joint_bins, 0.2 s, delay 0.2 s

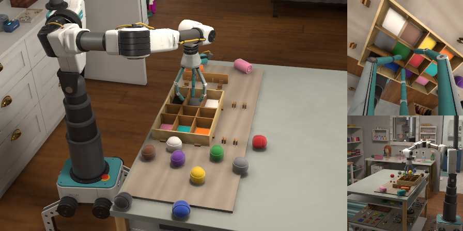R joints 108 32 -114 94 -79 75 -25, 530 -90 99, 0 -4 -100, -12 -99 4, 52, tips 0 -18 200, 39 13 201, -36 13 202. Torso joints 325. Base. Camera 668 -1788 1158, -11 82 -56, 99 10 -4

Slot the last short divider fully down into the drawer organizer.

124 107 132 110 134 129 132 36 128 128 128 126 128 128 130 128 127 128 128 128 128
